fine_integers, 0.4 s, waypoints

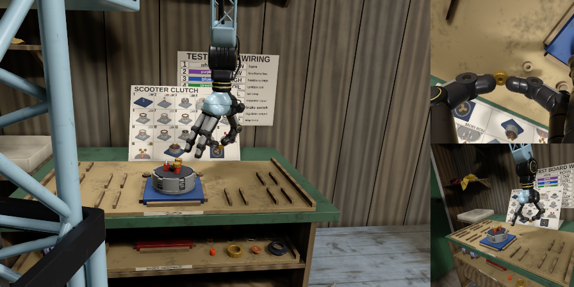R 698 -167 113, 1 0 -100, -70 71 -1, 12, tips 0 -20 158, 30 99 175, 0 15 160, -30 100 175. Camera -281 -303 405, 95 15 -28, 16 -99 4
69777,-16725,11327,-11931,28977,-124,1176,0,-2043,15817,3035,9928,17481,0,1462,15991,-3034,9973,17462

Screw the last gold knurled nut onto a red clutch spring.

61584,-11087,14256,-19740,24424,-42,0,0,-1557,15583,3034,9890,17503,0,869,15740,-3034,9933,17484
